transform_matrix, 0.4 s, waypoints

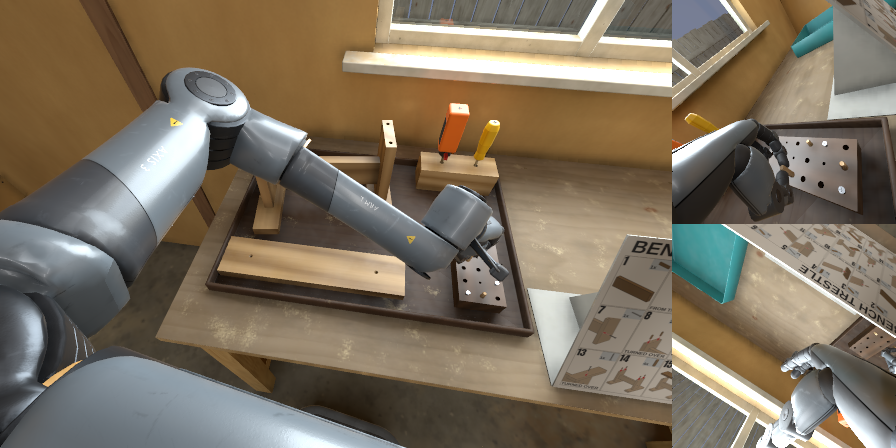R 616 -427 1238, 100 3 0, 0 0 -100, 90, tips 17 -7 124, 28 99 125, 6 100 124, -17 101 121. L 501 -143 927, 1 0 -100, -80 61 -1, 0, tips 17 -36 107, 25 -54 109, 6 -45 64, -13 -42 57. Base. Camera 121 20 1459, 57 17 -80, 29 -96 0
right matrix: 0.026 0.004 1.000 0.616 -1.000 0.003 0.026 -0.427 -0.003 -1.000 0.004 1.238; gripper: 0.090; thumb: 0.017 -0.007 0.124; index: 0.028 0.099 0.125; middle: 0.006 0.100 0.124; ring: -0.017 0.101 0.121
left matrix: -0.605 -0.796 0.014 0.501 -0.796 0.605 -0.002 -0.143 -0.007 -0.012 -1.000 0.927; gripper: 0.000; thumb: 0.017 -0.036 0.107; index: 0.025 -0.054 0.109; middle: 0.006 -0.045 0.064; ring: -0.013 -0.042 0.057
base: 0.000 0.000 0.000

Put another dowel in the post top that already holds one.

right thumb: 0.016 -0.007 0.124; index: 0.029 0.100 0.125; middle: 0.006 0.101 0.125; ring: -0.018 0.100 0.121
left matrix: -0.605 -0.796 0.025 0.519 -0.796 0.605 -0.013 -0.005 -0.005 -0.027 -1.000 1.010; thumb: 0.019 -0.041 0.105; index: 0.025 -0.048 0.106; ring: -0.013 -0.041 0.057
